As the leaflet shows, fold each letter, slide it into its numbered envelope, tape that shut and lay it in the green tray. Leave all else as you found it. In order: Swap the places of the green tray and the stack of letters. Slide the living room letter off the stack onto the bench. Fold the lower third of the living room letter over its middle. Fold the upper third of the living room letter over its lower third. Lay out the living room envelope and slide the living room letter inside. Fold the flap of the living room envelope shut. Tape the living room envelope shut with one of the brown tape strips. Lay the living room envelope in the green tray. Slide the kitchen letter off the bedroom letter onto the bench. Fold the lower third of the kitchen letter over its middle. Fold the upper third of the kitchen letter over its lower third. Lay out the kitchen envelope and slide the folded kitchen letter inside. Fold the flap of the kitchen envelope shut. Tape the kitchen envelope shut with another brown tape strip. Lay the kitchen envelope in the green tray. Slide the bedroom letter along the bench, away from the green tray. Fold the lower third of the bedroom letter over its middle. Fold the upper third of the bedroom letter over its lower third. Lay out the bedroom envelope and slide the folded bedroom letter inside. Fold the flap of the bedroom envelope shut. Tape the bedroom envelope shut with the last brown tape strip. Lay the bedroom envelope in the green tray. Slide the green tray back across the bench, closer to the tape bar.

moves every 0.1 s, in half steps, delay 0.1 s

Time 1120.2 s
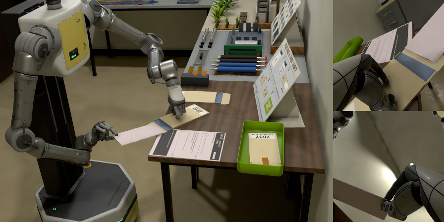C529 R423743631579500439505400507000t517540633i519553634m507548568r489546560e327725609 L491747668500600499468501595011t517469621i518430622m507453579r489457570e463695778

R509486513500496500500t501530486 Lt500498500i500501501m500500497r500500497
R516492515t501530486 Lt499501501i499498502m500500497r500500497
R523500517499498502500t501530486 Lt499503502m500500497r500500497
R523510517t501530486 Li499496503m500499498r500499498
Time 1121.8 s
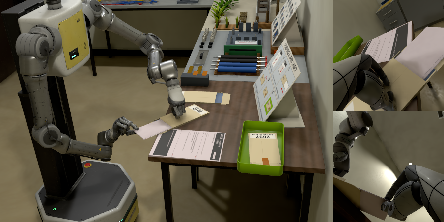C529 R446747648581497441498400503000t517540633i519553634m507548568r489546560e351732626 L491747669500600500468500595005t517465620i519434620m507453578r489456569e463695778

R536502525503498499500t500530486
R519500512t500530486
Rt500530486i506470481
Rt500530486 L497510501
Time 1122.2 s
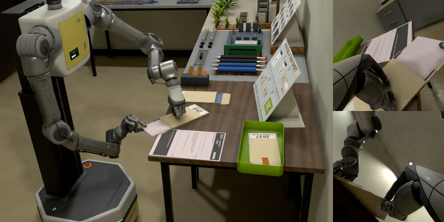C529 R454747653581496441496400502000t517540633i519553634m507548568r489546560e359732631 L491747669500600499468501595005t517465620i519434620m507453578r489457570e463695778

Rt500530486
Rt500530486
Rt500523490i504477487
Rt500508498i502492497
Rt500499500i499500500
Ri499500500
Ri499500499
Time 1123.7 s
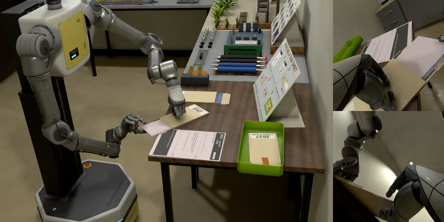C529 R454747653581496441497400502016t515527634i516572635m507546574r489544568e359732631 L491747669500600499468500595005t517465620i519434620m507453578r489457570e463695778

hold
Rm500500503r500500501
hold
R497498498m500501502
R486498484502488508500
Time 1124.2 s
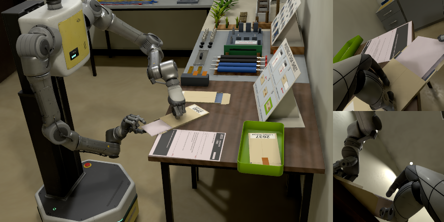C529 R454747653581496441497400502014t515529634i516573635m507546580r489543571e359732631 L491747669500600499468500595005t517465620i519434620m507453578r489457570e463695778

R476498471505474518500
R470498462507466523500e427482402
R471500463507464523500e434474399
R479504470505464522500
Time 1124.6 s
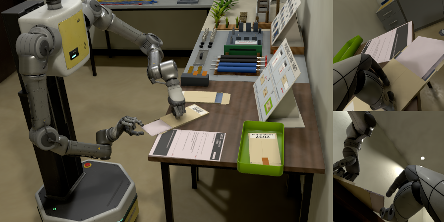C529 R450748647590510457510400498015t515529634i516573635m507547580r489543571e349731618 L491747669500600500468500595005t517465620i519434620m507453578r489457570e463695778

R488510478505462522500
R495512482507464523500
R501512487507464523500
R518506497505466522500
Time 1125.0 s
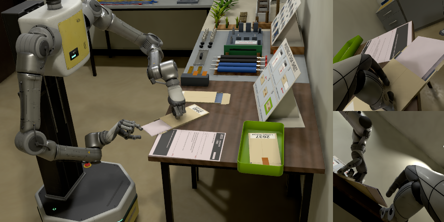C529 R448750644594525479525403498015t515529634i516573635m507547580r489543571e341724599 L491747669500600500468500595005t517465620i519434620m507453578r489457570e463695778

R534500510504470519500
R545494519504474517500
R546492525503478514500
R547494527502486508500
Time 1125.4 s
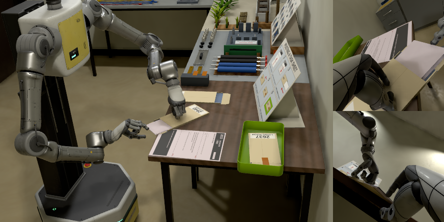C529 R455751647592540502540408502015t515529634i516573635m507547580r489543571e347718587 L491747669500600500468500595005t517465620i519434620m507453578r489457570e463695778

R547496530
R545498531
R541496526
R517484506
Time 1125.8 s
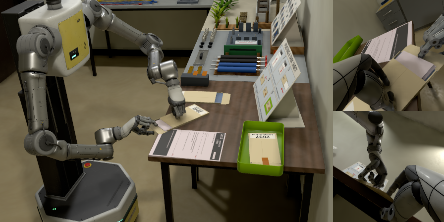C529 R465751653591542506542409503015t515529634i516573635m507547580r489543571e355720589 L491747669500600500468500595005t517465620i519434620m507453578r489457570e463695778

R493470489
R486460484501500503500
R494456494501500506500
R508454503500500512500
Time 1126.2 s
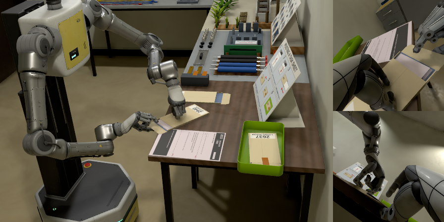C529 R465745652590543506543410503015t515529634i516573635m507547580r489543571e354719588 L491747669500600500468500595005t517465620i519434620m507453578r489457570e463695778

R516454508499502521500
R523460512496502528500t500501500
R526468514498500532500
R528478515497500534500
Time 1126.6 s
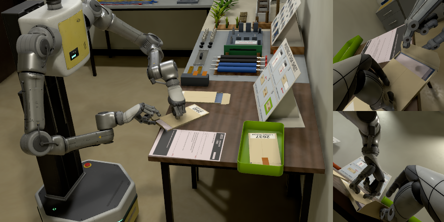C529 R469737654581558505558419504017t515527634i516573635m507547580r489543571e350720590 L491747669500600500468500595005t517465620i519434620m507453578r489457570e463695778

R525488513497500534500t501503500
R523496512496500536500
R523504512497500534500
R521514516498500525500
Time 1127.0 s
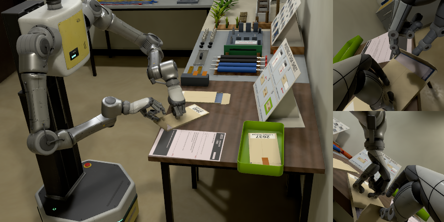C529 R473736656564576505576435505015t515528634i516573635m507547580r489543571e355723595 L491747669500600500468500595005t517466620i519434620m507453578r489457570e463695778

R521520516499500513500
R516524512
R510524506499502502500
R503516502
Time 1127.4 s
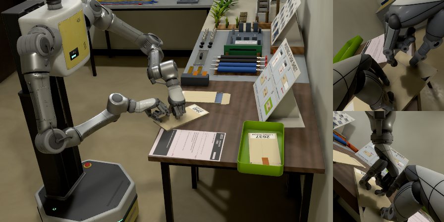C529 R477740659557582504581442506014t515530634i516573635m507547580r489543571e363723596 L491747669500600500468500595005t517466620i519434620m507453578r489457570e463695778

Rt500497500
Rt499494501
R500502500t499493501 L497506501
R499488497t499492501 L497488501
R497472493t499491502 L499468502
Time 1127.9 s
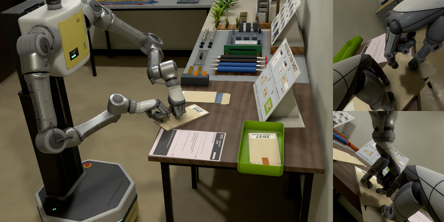C529 R477741659557582504582443506010t516534633i516573635m507547580r489543571e363723597 L491747669500600500468500595006t517466620i519434621m507453578r489457570e463695778

R491458480t499492501e507484471 L510448506
R488456471t500500501 L519438515t500501500m500500502r500500501
R486460465 L528440520i500499500e527452517
R491464466t501503500 L528448523498498499500r500500501e522456521
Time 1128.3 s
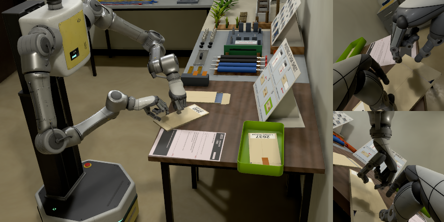C529 R476735656557582504582443506018t514525634i516573635m507547580r489543571e364721592 L493740670500600500468500595012t516469622i518429623m507453579r489457570e466690780

R500470460500502500500 L533456530494490494500e502476530
R511474450499506502500 L534464540491480492500
R520470435500508504500 L535466549488472490500
R526464422500510504500e521462449 L539464551485468486500
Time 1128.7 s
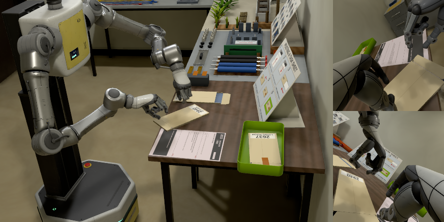C529 R476729648557582504582443505015t515528635i516573635m507547580r489543571e364716585 L500730675503600497463503593013t516470622i518428623m507453580r489457571e467685786

R529462414500510504500 L542464553484466485500
R529462409500510504500 L543464551484466485500
R529460409500512504500 L542464553485468486500
R528460411500512507500e519450451 L541464552485468486500
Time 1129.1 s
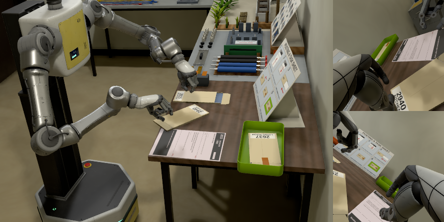C529 R482721629554584500584446499015t515528634i516573635m507547580r489543571e367708574 L510721686515598487442519579013t516470622i518428623m507453580r489457571e459689795

R530460412498512506500e521444449 L541464552486466484500
R528460411500510504500 L543466551485466483500
R528460411500510504500 L543466551484466485500
R526462415500510504500 L541466552485466486500
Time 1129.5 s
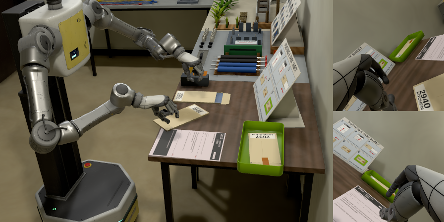C529 R488714612550586496586450493015t515528634i516573635m507547580r489543571e370697564 L518714696526595482430531564013t516470622i518428623m507453580r489457571e451693800

R523468427500510504500 L538466548488468485500
R518474442500508504500 L534470540490474486500
R510484469 L520482525492484490500
R502492489
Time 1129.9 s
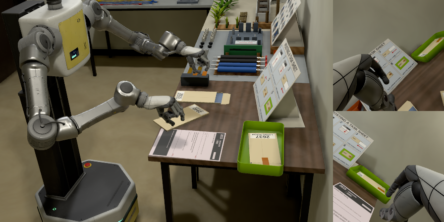C529 R493707596547588493587453487015t515528634i516573635m507547580r489543571e372688558 L528707706539590480421544543013t516470622i518428623m507453580r489457571e445699800

L499500502
hold
hold
hold
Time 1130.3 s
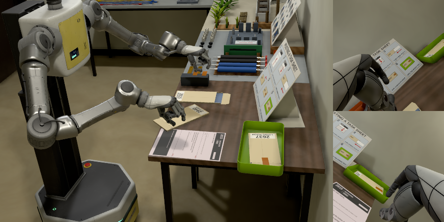C529 R494706593546588492587453486015t515528634i516573635m507547580r489543571e372687557 L530706708543588480421548538013t516470622i518428623m507453580r489457571e444700800

hold
R498500503
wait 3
B501503502
B502510506
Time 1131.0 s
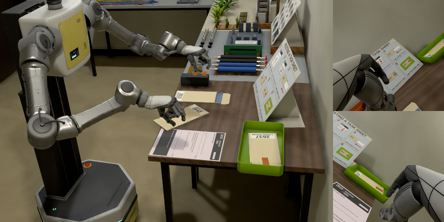C529 R494706593546588492587453486015t515528634i516573635m507547580r489543571e372687557 L530706708543588480421548538013t516470622i518428623m507453580r489457571e444700799

B504521512
L502500508499500502500 B507532519
B509542525
B510551531
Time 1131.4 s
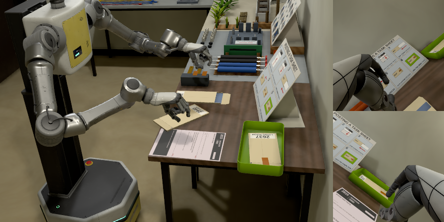C529 R501706604547588494588453489015t515528634i516573635m507547580r489543571e381687565 L533706720544588482419547536013t516470622i518428623m507453580r489457571e444700810

B511558535
L496498502 B512563538
B513567540
B513569541
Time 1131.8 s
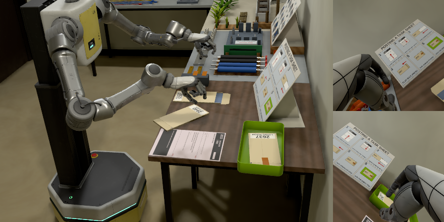C529 R521706640547588499588453497015t515528634i516573635m507547580r489543571e405687589 L541706759545588486416547527013t516470622i518428623m507453580r489457571e444700839

B513568541
B513565540
B512560537
B510554533
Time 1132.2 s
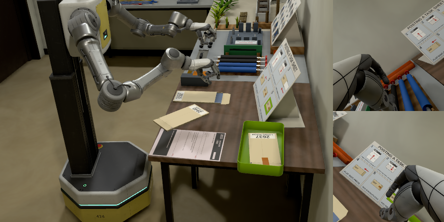C529 R540706686546588504588453508015t515528634i516573635m507547580r489543571e430687621 L546706806546588491413547517013t516470622i518428623m507453580r489457571e440700874

B509545527
B508536521
B506525515
B503514509
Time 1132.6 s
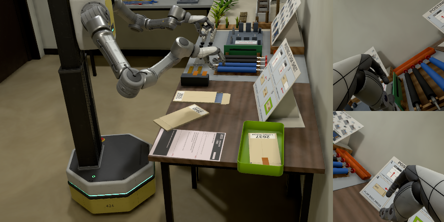C529 R549706720546588507587453515015t515528634i516573635m507547580r489543571e446687645 L546706839547588494412547510013t516470622i518428623m507453580r489457571e435700898

hold
hold
hold
hold
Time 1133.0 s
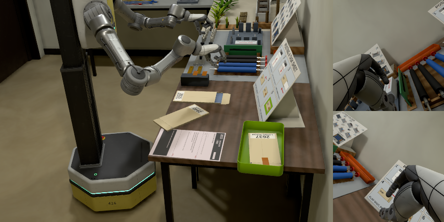C529 R551706725546588508587453516015t515528634i516573635m507547580r489543571e448687650 L546706845547588495412547509013t516470622i518428623m507453580r489457571e434700902

hold
Lt500502502i499497502
Lt497514509i499480504m499494514r500500506
Lt493534511i501455500m498469536r498488531
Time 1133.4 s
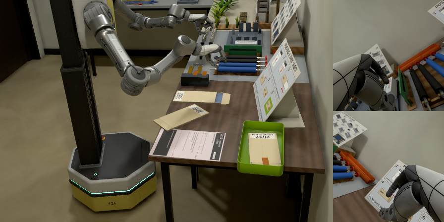C529 R551706725546588509587453516015t515528634i516573635m507547580r489543571e449687650 L546706845547588495412547509013t516470622i518428623m507453580r489457571e434700902

Lt491552501i504447493m498433537r496448549
Lt493555484i506459489m501416517r498412533
Li506477490m502436496r499418507
Li504486491r503453489
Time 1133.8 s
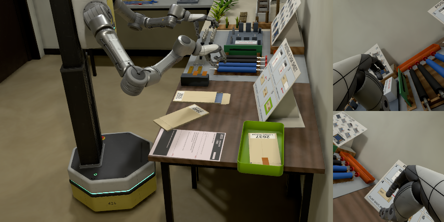C529 R551706725546588509587453516015t515528634i516573635m507547580r489543571e449687650 L546706845547588495412547509104t508513631i520377623m505407622r486428616e434700902

Lm500489495r503485492
Lt500503496m500496498r502492495
hold
Lt500501499
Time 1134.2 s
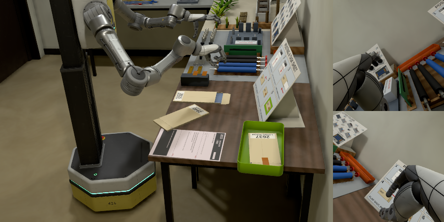C529 R551706725546588509587453516015t515528634i516573635m507547580r489543571e449687650 L546706845547588495412547509104t506539616i525358612m506358613r489361611e434700902

R494500513497494508500t500499499i500502500 Lr500499499
R488504537492486521500
R482508558486476534500t500499500
R479510570485472543500 Lt500501499
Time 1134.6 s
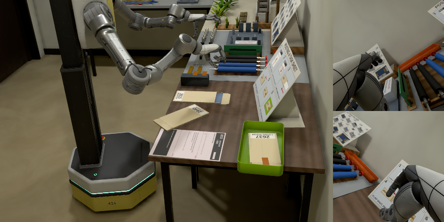C529 R550707728540591508589459521017t515528634i517574635m507547580r489543571e452684650 L546706845547588495412547509104t506539616i525358612m506357612r489357608e434700902

R477510573484470544500
R475510577483468546500
R475510577483468546500
R475512577484468547500
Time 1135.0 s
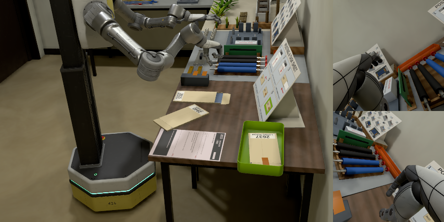C529 R544711743509600502590491543017t515527634i517574635m507547580r489543571e469672656 L546706845547588495412547509104t506539615i525358612m506357612r489357608e434700902

R475512577484470547500
R477514578483470546500
R477514578484470544500
R477516578484468544500
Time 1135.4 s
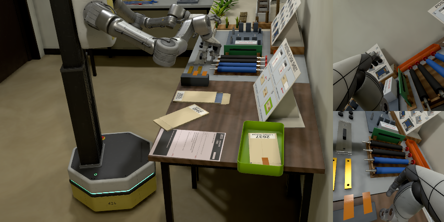C529 R538714758477597488575526561017t515527634i517574635m507547580r489543571e486663672 L546706845547588495412547509104t506539615i525358612m506357612r489357608e434700902

R475516577484468544500
R474516578484470544500
R473522575485472543500
R473534568484472540500
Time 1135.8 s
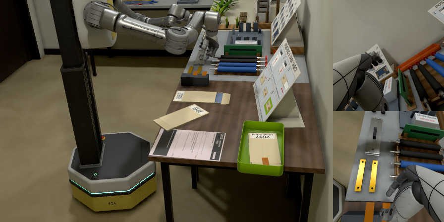C529 R533717772455584472551551570017t515527634i517574635m507547580r489543571e498660697 L546706845547588495412547509104t506539615i525358612m506357612r489357608e434700902

R477546544489478529500
R484556514496490514500
R491550492
R495526490500500500500
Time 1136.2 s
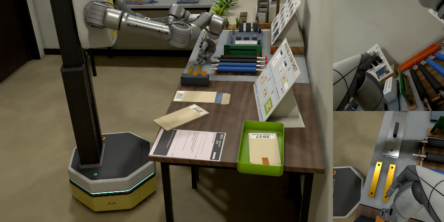C529 R528726783441567455522567571017t515527634i517574635m507547580r489543571e500663718 L546706845547588495412547509104t506539615i525358612m506357612r489357608e434700902

hold
hold
hold
hold
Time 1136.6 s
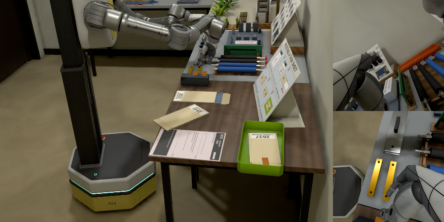C529 R528730782441567455522567571017t515527634i517574635m507547580r489543571e499665719 L546706845547588495412547509104t506539615i525358612m506357612r489357608e434700902

hold
R499498494
hold
hold
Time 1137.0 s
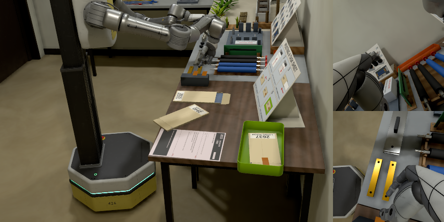C529 R528730782441567455522567571017t515527634i517574635m507547580r489543571e499665718 L546706845547588495412547509104t506539615i525358612m506357612r489357608e434700902

hold
R491508480e498502485
R484518462e496506465
R482520453501500498500
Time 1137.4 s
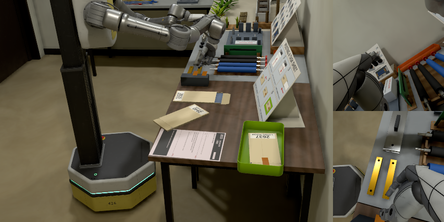C529 R527731780441567455522567570017t515527634i517574635m507547580r489543571e499665717 L546706845547588495412547509104t506539615i525358612m506357612r489357608e434700902

R485514457
R486510463
R487506468
R493502481
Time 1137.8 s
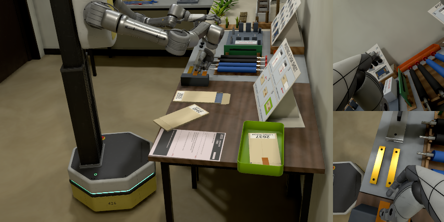C529 R524735771441568455523567571017t515527634i517574635m507547580r489543571e498667707 L546706845547588495412547509104t506539615i525358612m506357612r489357608e434700902

hold
hold
hold
hold
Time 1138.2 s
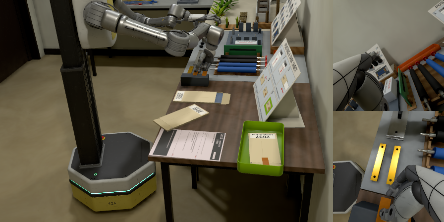C529 R524735770441568455523567571017t515527634i517574635m507547580r489543571e497668705 L546706845547588495412547509104t506539615i525358612m506357612r489357608e434700902

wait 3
Rt501504500i500498500
Rt501505500i500496500
Rt501505500
Rt501504500i500496500
Rt501504500i500496500
